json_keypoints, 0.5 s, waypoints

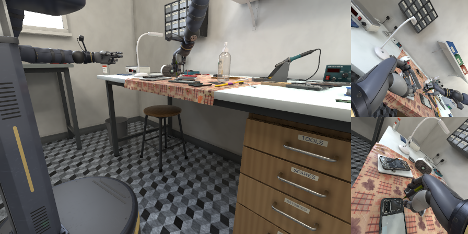R 589 -110 817, 9 16 -98, 54 82 19, 23, tips 15 28 125, 24 66 125, 7 66 125, -10 41 65, -22 39 59. L 469 230 905, 29 -96 0, -96 -29 0, 35, tips 15 -22 124, 24 -72 125, 6 -72 125, -10 -40 66, -22 -39 59. Base. Camera -222 -693 856, 77 56 -29, 59 -81 0
{"right": {"points": [578.2, -129.7, 934.6, 577.7, -128.2, 812.6, 601.0, -92.4, 820.7], "thumb": [14.7, 27.6, 124.5], "index": [23.8, 65.7, 125.3], "middle": [6.6, 66.3, 124.8], "ring": [-9.7, 40.7, 65.2], "little": [-21.6, 39.5, 58.9]}, "left": {"points": [434.3, 345.2, 905.0, 443.2, 222.5, 905.1, 495.7, 238.5, 905.4], "thumb": [15.4, -22.1, 124.1], "index": [23.6, -72.0, 125.2], "middle": [6.0, -71.9, 125.3], "ring": [-9.7, -39.9, 65.7], "little": [-21.6, -38.5, 59.3]}, "base": [0.0, 0.0, 0.000]}

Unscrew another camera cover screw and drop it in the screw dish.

{"right": {"points": [565.2, -114.1, 923.8, 565.0, -112.9, 801.8, 607.3, -106.0, 809.6], "thumb": [14.8, 27.7, 124.5], "index": [23.7, 65.9, 125.3], "middle": [6.6, 66.4, 124.8], "ring": [-9.8, 40.9, 66.0], "little": [-21.4, 39.5, 59.0]}, "left": {"points": [436.0, 345.1, 904.1, 445.1, 222.4, 904.2, 497.3, 238.4, 904.3], "thumb": [15.6, -22.1, 124.4], "index": [23.6, -71.5, 125.2], "middle": [6.0, -72.0, 125.3], "ring": [-9.8, -39.9, 65.7], "little": [-21.4, -39.0, 58.7]}}
